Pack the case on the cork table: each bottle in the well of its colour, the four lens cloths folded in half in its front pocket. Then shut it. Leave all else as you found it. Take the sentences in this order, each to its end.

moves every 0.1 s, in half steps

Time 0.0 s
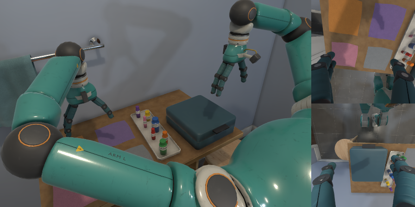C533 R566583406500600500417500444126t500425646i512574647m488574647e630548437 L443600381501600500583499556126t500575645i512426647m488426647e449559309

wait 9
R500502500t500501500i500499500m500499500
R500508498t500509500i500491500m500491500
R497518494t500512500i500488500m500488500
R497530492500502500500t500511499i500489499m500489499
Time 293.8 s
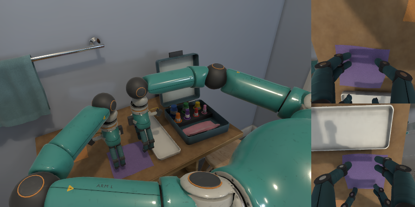C533 R484634391500600499544499410053t500464645i512535647m488535647e554581418 L459639378500600499456501590055t500536645i512464647m488465647e441587306

R487530492 L494512497
R491530493 L494514497500500500500
R491526495 L496512499
R493522495 L498510498
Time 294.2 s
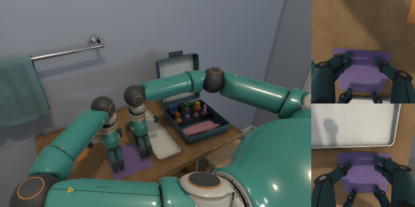C533 R482640390500600499544499410053t500464645i512535647m488535647e552584415 L458642377500600499457501590055t500536645i512464647m488465647e441588305

R495514497 L498506498
hold
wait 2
R500502500 L500502500
R500504500 L500506500
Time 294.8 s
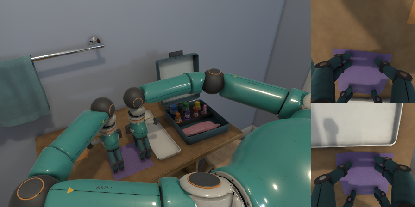C533 R482641389500600499544499410053t500464645i512535647m488535647e552585415 L457642377500600499456501590055t500536645i512464647m488465647e441588305

R500508500 L502508500
R500508500 L500510500i500501500
R500510500 Li500501500
R500510500 L500508502
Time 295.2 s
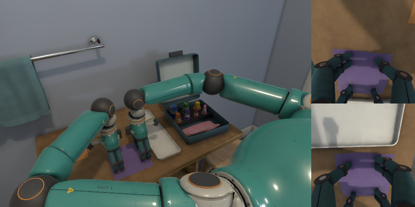C533 R482643389500600499544499410053t500464645i512534646m488535646e552586415 L457643377500600499456501590054t500536645i512464647m488465647e441588305

R500510500 Li500501500
hold
hold
Ri500501500
hold
Li500502500
Ri500502501
hold
Rm500501501 Lm500500499
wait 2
L502508500m500500501
R502508498 L502508498i500503500
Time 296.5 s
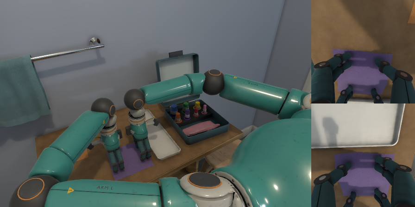C533 R482643389500600499544499410053t500464645i512534646m488535647e552586415 L458643377500600499456501590055t500536645i512465646m488465646e441588305

R503508495 L503508495
R503508494t500500501 L503508495
R505508493t500503500i500499500m500499500 L503508494t500497500m500501500
R505508491t500507499i500496499m500496499 L503506494t500493499i500503500m500503500
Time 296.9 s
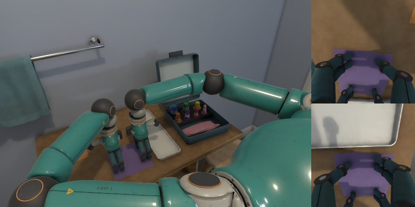C533 R482643389500600499544499410052t500463646i512532646m488532646e552586415 L458643376500600499457501590052t500537646i512468646m488468646e441588304

Rt500510498i500494499m500495499 L503506494t500490499i500505500m500505500
R503508494t500510498m500495499 L503508494t500491499i500505500m500505500
R503508494t500508499i500495500m500495500 L503508495t500492499i500505500m500505500
R503508495t500506499i500495500m500495500 L503506495t500494499i500505499m500505499
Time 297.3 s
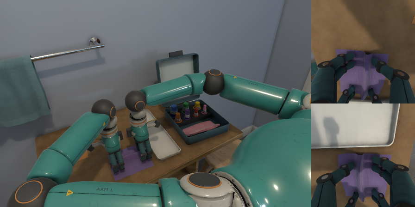C533 R483643387500600499544499410037t500473644i512527645m488527645e552586415 L459643375500600499457501590037t500527644i512473646m488474646e441588303

R501508496t500505500i500496500m500496500 Lt500494499i500505499m500505499
R502508498t500505500i500496500m500496500 L502508498t500497500i500504500m500504500
R502508498t500504500i500496500m500496500 L501508496t500496500i500504500m500504500
R501508496t500505499i500495500m500496500 L503508495m500504500
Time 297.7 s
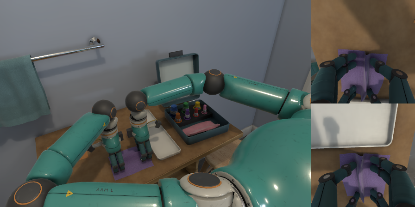C533 R483643386500600499544499410030t500476644i512524645m488523645e552586415 L459643374500600500456500590030t500524644i512477645m488477645e441588303

R501508496t500503500i500497500 L501508496t500498500m500502500
Rt500501500m500499500 Li500501501
Ri500499501m500500501 Lt500500501i500500501m500500501
Rt500499501i500500501 Li500499501
Rm500501501
R500508500t500499501i500501501 L500508498
Rt500498501i500502501m500502501 L501508496t500501501i500498501m500498501
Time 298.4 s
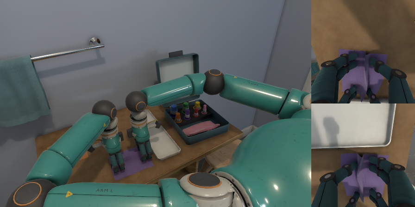C533 R483643386500600499544499410027t500477644i512522646m488521646e552586415 L459643374500600500457500590028t500524645i512478646m488478646e441587302

R502506498t500500501i500500501m500500501 L501506496t500500501i500499501m500499501
R503506495t500503500i500498500m500498500 L503506494m500498501
Rt500507498i500496499m500496499 Lt500498499i500500501m500501500
R503506495i500496499m500496499 L503508494t500494498i500503499m500504499
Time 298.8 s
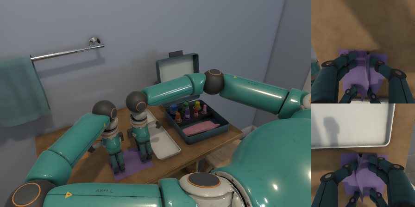C533 R483643386500600499544500410024t500478645i512520646m488519646e552586416 L459643374500600500456500590030t500525646i512478646m488478646e441587301

R503506494i500496499m500496499 L503506494t500490497i500505498m500506498
Rt500503500i500497500m500497500 L503506494i500504499m500504499
R502504498t500502500i500498500m500498500 Lm500503500
R501504496t500502500i500498500m500498500 L501504496t500497500i500502500m500503500
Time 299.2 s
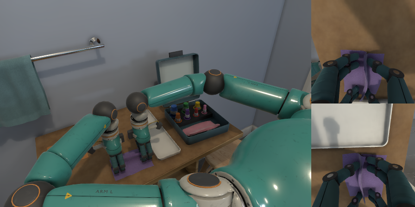C533 R484643385500600499544499410014t500484643i512516645m488515645e552586415 L460643372500600499456501590016t500516643i512483645m488484645e441587301

R503506495t500503500i500498500m500498500 L501504496t500497500i500502500
R503506495i500498500m500498500 L501504496i500502500m500502500
R503506495m500498500 L501504496i500502500m500502500
R503506494t500503499i500498500m500498500 L501506496t500497499i500502500m500502500
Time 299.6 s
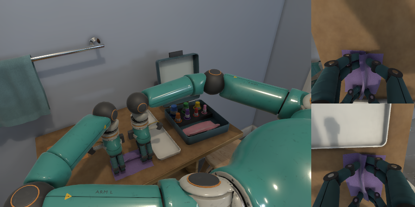C533 R484643384500600499544500410011t500485644i512514645m488513645e552586416 L460643372500600500456500590012t500515643i512486645m488486645e441587300

Rt500504499 L501506496m500502500
R503506494498500498500i500498500 L503504494i500502500
Rm500499500 Lt500498500
R503504495t500503500m500499500 L501504496t500498500
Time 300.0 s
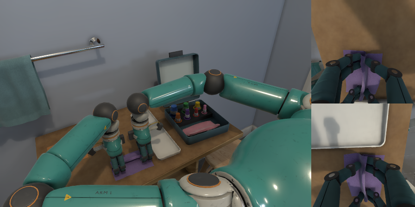C533 R485643383500600499543499410007t500487643i512511644m488511644e552586416 L461643371500600500457501590007t500513643i512488644m488489644e441587299

R503506494i500499500 L501504496m500500501
R503506494m500499500 L501506496t500498500i500500501
Rm500499500 Li500501501m500501501
Rt500503499i500499500 Lt500498500
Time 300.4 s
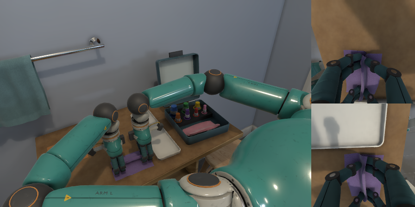C533 R485643383500600499543499410005t500488643i512510644m488510644e552586416 L461643371500600500456500590005t500512643i512490644m488490644e441586299

Rm500499500 L502504498t500497500i500501500
Lm500501500
Rt500502500m500499500 Lt500497500i500501500
Lm500501500
Ri500499500 Li500502500
Rt500502500m500499500 Lt500498499m500502500
L500506498
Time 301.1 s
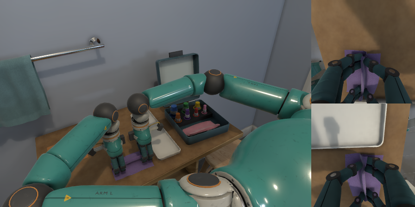C533 R485643383500600499543499410001t500490643i512509644m488509644e552586416 L461643370500600500456500590000t500509643i512492644m488492645e441586299

Lt500498499
Rm500499500 Lt500498500
Ri500499500
R502504498 L498504500i500501500
R502502498m500499500 L498502500
R502500498t500502499 L500500500t500498500m500502500
R502496500m500499500 L500496500
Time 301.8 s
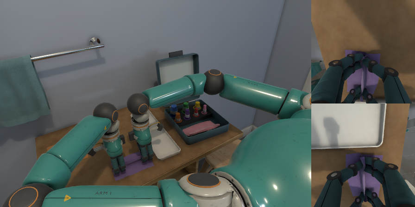C533 R485643382500600499544499410000t500492643i512508644m488507644e552586416 L461643370500600499457501590000t500507643i512493644m488493645e441586299

R500492500t500502500i500499500 L500492500t500498499i500502500
R500486500 L498488500t500498499m500502499
R500482500m500499500 L498482500
R500474500i500499500m500498500 L500472500
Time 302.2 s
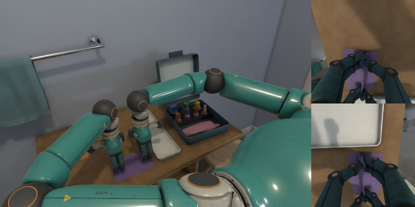C533 R485640383500600498544498410000t500493643i512508644m488507645e552584416 L461640370500600499457501590000t500507643i512493645m488494645e442586299

R500464500t500502500i500498500 L500464500
R502456502 L502458502m500502500
R507454505i500498500m500498499 L507454505
R514456510498502498500t500503499i500497500m500497499 L514456510498500498500t500498499
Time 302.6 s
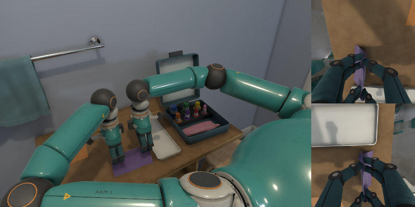C533 R486630383500600498544498410000t500493644i512507645m488507645e553580415 L462630371501600499457501590000t500507643i512493645m488494645e442584300

R518458516 L518458516496500499500t500497499
R525462519498502498500i500497499e519478520 L523462521496502499500i500502499
R529464520495502497500m500497499e523478523 L527464522496502499500m500503499
R531468522 L531468522496502499500
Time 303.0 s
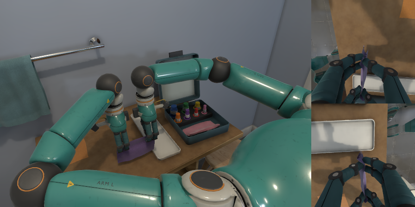C533 R492622387502600496542495409000t500493644i512506645m488507645e557575420 L468622375502600496458504590000t500506643i512493645m488494645e442583309

R536474523495500497500 L536474523495502497500
R539480523494502497500 L538480525495500497500e506488544
R541488523494502497500m500497499 L540486525496502499500e510476541
R545492522495502497500 L543492522496502499500e510484543
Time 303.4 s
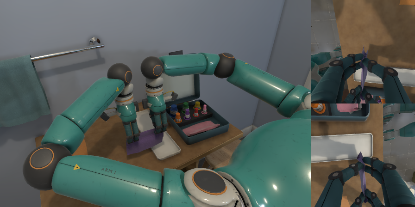C533 R501618392503600492541491409000t500493644i512506645m488506645e564574427 L476618380503600493459508591000t500506643i512493645m488494645e443580319

R547496522495502497500 L545496522494502497500e510490545
R545498522495502497500t500504499 L546498524494502497500e514480544
R547500522494502497500 L548500524495502497500
R549498521494502497500i500497499 L547498522495500497500
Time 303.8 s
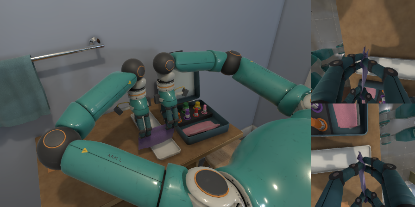C533 R511617397505599488539487409000t500493644i512507645m488507645e573575434 L487617385505599488460513591000t500506643i512493645m488494645e446577329

R547498522495502497500m500496499 L547498522495500497500e518490546
R547498522495500497500 L547498522495502497500e519478538
R547498522494500497500 L547498522495502497500e522482541
R547496522494502497500t500504498i500496499 L546498524496502499500
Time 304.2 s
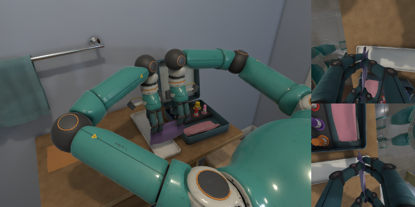C533 R522617401507598484539482409000t500493644i512507645m488506646e582577441 L497617390507599484462517591000t500506643i512493645m488494645e451574338

R547498522495502497500e550500523 L546500524494502499500
R547498522495502497500 L547498522494502497500
R547498522494502497500 L547498522495502497500
R547498522494502497500 L546498524495500497500
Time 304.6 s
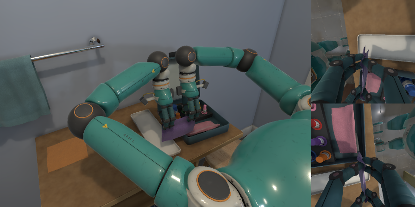C533 R533616406508598480537478410000t500493644i512506646m488506646e593578445 L508616395509598480463522590000t500506643i512493645m488494645e456574349

R547500522494500497500 L546500524494500497500
R547502522493500495500 L547500522494502497500
R548502524493502495500 L547502522494502497500
R548500524494502497500e552502511 L546502524494500497500e533494536
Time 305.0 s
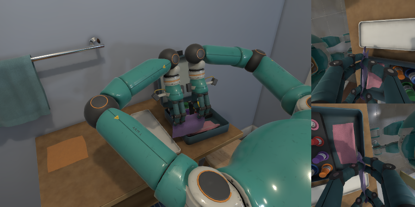C533 R543616410510596475535473410000t500493644i512506646m488506646e604580448 L518616400511596475465527589000t500506643i512493645m488494645e464574358

R547500522494500497500e554500509 L546502524494500497500e537484533
R547502522494500497500 L547502522495502497500e539480531
R545502522494500497500 L547504522495502497500e539488531
R543504522494502497500 L543504522494500497500
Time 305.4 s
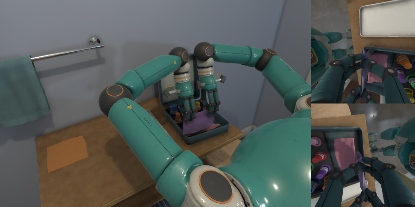C533 R554617415512595470534468412000t500493644i512506646m488506646e615581450 L529617405512595470466532588000t500506643i512493645m488494645e472571365

R541510519495502497500 L541508521
R536514515495500497500 L534514515496500499500i500502500
R528516512 L528518510
R519518507 L519520505
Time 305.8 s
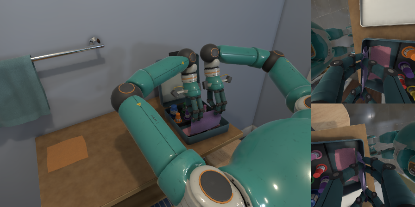C533 R561620418513594467533465413000t500493644i512506646m488506646e624583450 L536620408513594468466535587000t500506643i512494645m488494645e479573371

R510516503 L510516503
R504510499 L504510499i500503499
hold
hold
hold
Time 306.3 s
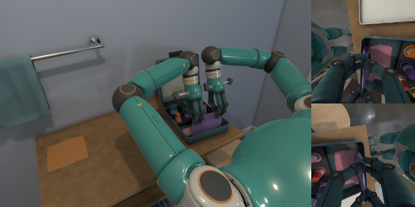C533 R562622418514594468533465413000t500493644i512506646m488506646e625584450 L537622408513594468466535587000t500507643i512494645m488494645e480574372

hold
R498504502 L498502502
R498508502 L498506502
R497512505 L496512503
R497514505500500502500 L497514505
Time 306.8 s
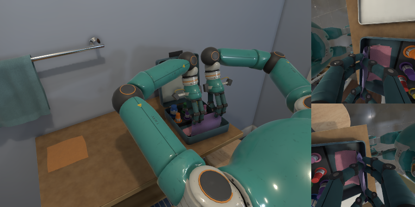C533 R561623419514594468534465413000t500493644i512506646m488506646e625585450 L536623408513594468466535587000t500507643i512494645m488494645e479575372

R497514506502500502500 L495516507502500500500
R497514508 L495516509504500501500
R495514509504500501500 L495514509504500501500
R495514511506500503500 L495512511505500503500
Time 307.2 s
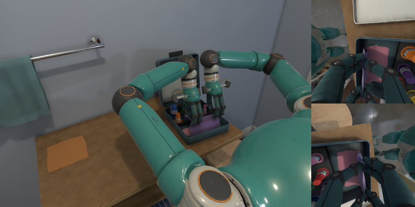C533 R560626420513594469534467412000t500493644i512506646m488506646e625586451 L536626410513594470466533588000t500507643i512494645m488494645e479576372

R496512513506500503500 L495512511506500503500
R496512513506500503500 L495512511508500503500
R493512511508500503500 L493512511508500503500
R495512511509500505500 L494512513508500503500
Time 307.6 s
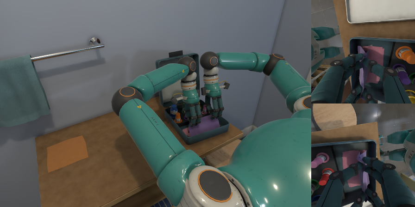C533 R559629423510596475535473410000t500493644i512506646m488506646e625587451 L534629413511596475465527590000t500507643i512494645m488494645e479577372

R495512511511500505500 L496512513511500505500
R495512511511500505500 L495512511511500505500
R495514509511500505500 L495512509511500505500
R497516508511500505500 L497516508511500505500
